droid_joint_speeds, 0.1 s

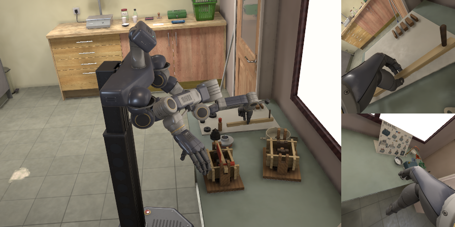R joints -11 106 65 121 -80 -96 -78, 322 -440 1150, 0 0 -100, 85 -53 0, 96, tips 15 -12 123, 21 106 124, 4 106 125, -13 107 122, -28 104 102. L joints -1 50 26 45 -56 -89 86, 575 406 845, 0 0 -100, 23 -97 0, 12, tips 15 -33 124, 24 -60 125, 6 -59 125, -10 -40 58, -21 -40 53. Torso joints 610. Base. Camera 419 -1439 1908, -15 87 -48, 99 14 -7

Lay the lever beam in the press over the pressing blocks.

[0.00, 0.00, 0.00, 0.00, 0.00, 0.00, 0.00, 0.00, 0.000, 0.000, 0.000, 0.000, 0.000, 0.000, 0.000, 0.000, 0.000, 0.000, 0.000, 0.000, 0.000, 0.000, 0.000, -0.04, -0.01, -0.03, 0.04, -0.02, -0.02, -0.02, 1.00, 0.000, 0.000, 0.000, 0.000, 0.000, 0.000, 0.000, 0.000, 0.000, 0.000, 0.000, 0.000, 0.000, 0.000, 0.000, 0.000, 0.000, 0.000, 0.00]
